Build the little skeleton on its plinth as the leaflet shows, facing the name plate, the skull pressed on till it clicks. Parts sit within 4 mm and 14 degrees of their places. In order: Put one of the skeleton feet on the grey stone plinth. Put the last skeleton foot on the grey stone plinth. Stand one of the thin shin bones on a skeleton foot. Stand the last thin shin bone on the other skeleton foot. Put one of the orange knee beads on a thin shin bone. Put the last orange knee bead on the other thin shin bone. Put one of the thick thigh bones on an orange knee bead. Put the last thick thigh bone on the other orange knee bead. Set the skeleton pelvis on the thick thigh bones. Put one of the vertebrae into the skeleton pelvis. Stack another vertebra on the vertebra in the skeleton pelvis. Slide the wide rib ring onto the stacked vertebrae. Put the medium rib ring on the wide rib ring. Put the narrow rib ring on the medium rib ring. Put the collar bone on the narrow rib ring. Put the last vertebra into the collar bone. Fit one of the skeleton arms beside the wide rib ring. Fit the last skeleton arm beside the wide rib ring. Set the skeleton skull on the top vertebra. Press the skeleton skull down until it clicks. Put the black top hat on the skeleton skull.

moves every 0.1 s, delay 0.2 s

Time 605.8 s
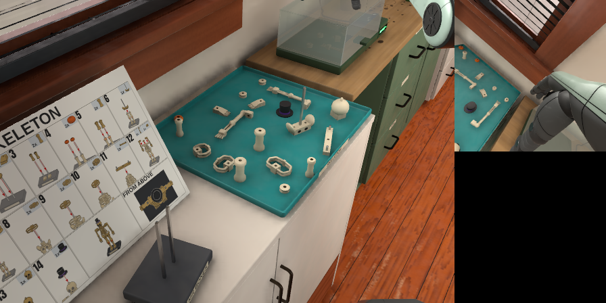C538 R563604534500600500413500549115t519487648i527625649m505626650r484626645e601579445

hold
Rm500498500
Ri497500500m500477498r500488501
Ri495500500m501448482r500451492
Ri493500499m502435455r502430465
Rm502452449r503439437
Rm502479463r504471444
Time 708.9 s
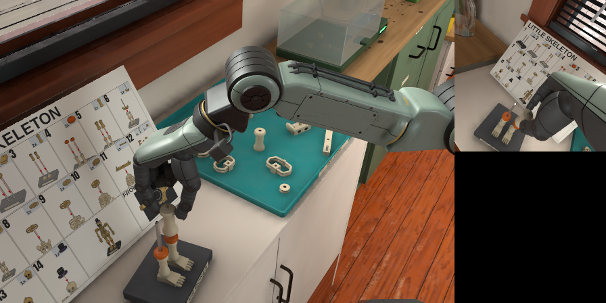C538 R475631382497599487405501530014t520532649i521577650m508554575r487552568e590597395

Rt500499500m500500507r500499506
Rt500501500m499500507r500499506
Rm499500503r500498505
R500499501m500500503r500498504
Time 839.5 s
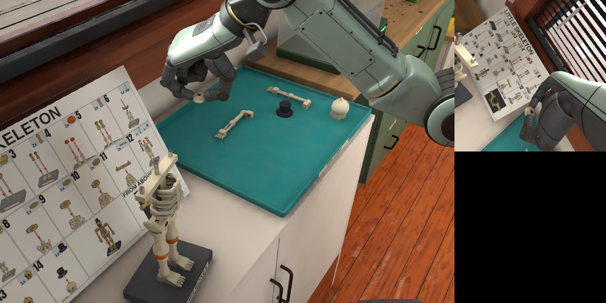C538 R485606419502598518402499518008t522537628i524573631m508554575r487551568e586596400

R485488454499496500500
R484488454499496500500
R486491458499497500500
R489494464499498500500
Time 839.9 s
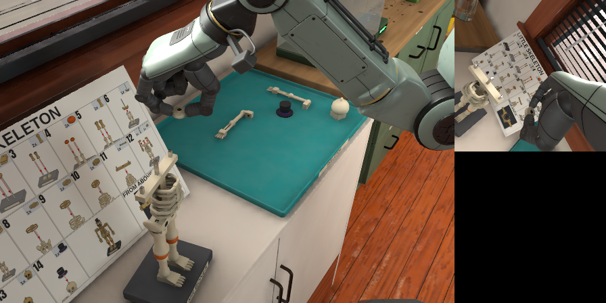C538 R478601398501598517401499513008t522537628i524573631m508554575r487551568e577594395

R491498473499498501500
R494502483500498500500
R497503491
hold
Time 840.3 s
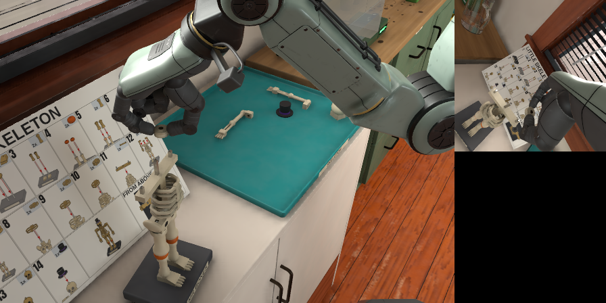C538 R475600386501598517400499510008t522537628i524573631m508554575r487551568e573593391

hold
R501500500
hold
R500500497
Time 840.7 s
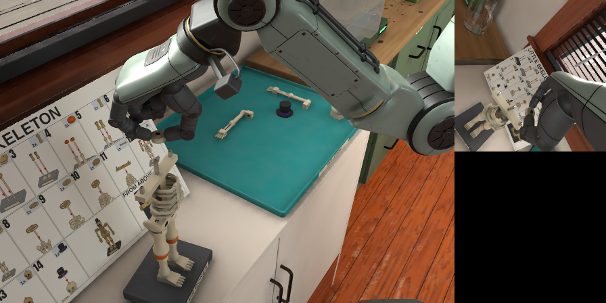C538 R474600385501599517400499509008t522537628i524573631m508554575r487551568e573593390

R499501491500500501500
R498502486
R499503485501500500500
R499503489
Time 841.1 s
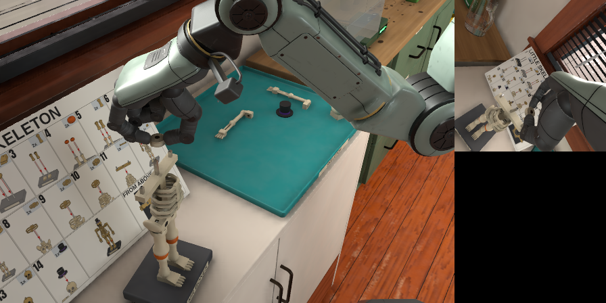C538 R474601381500599517400498509008t522537628i524573631m508554575r487551568e573593389

R499503493
R499504497500500501500
R500504499
R501504500
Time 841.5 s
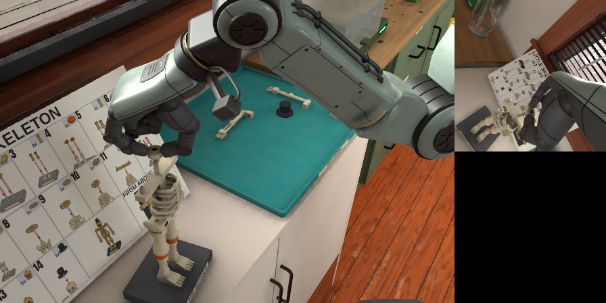C538 R473602378500598518400498509008t522537628i524573631m508554575r487551568e573593388

R500504500
R500504500
R500504500
R500503500
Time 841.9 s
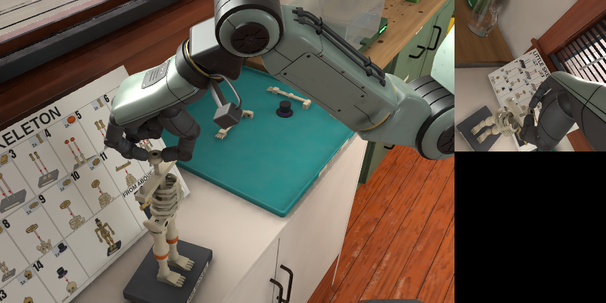C538 R474604378500598518400498509008t522537628i524573631m508554575r487551568e575593388

hold
hold
R500503500
R500506500
R500509500
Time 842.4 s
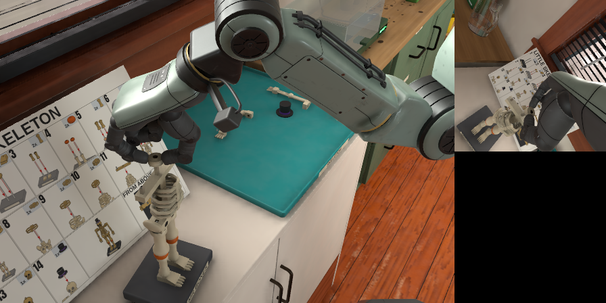C538 R474605378499598518400498509008t522537628i524573631m508554575r487551568e575593388

R500509500
R500508500
R500505500
hold
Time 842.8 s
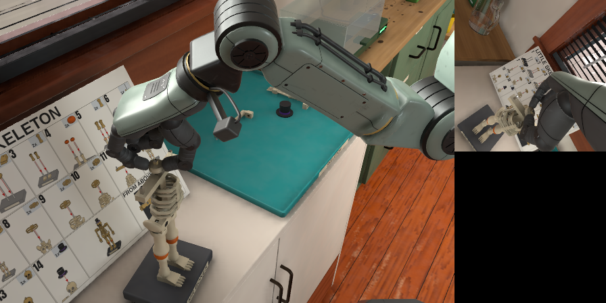C538 R473609378499598518400498509008t522537628i524573631m508554575r487551568e577594389

hold
R500500500
hold
Rt501502500i501496498
Rt500501500i500499499
R500499500t500499500i500501500
